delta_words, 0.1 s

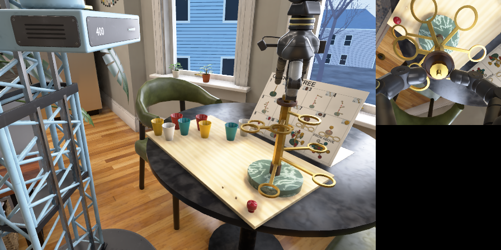R 288 207 663, 0 100 0, 31 0 95, 35, tips 0 -30 158, 30 124 157, 0 28 160, -30 125 157. Base. Camera 513, 0 41 91, 100 1 0

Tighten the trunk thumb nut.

R left 1 up 1 ccw 20 open 1t500500500i500500500m500501500r500500500 B500500500
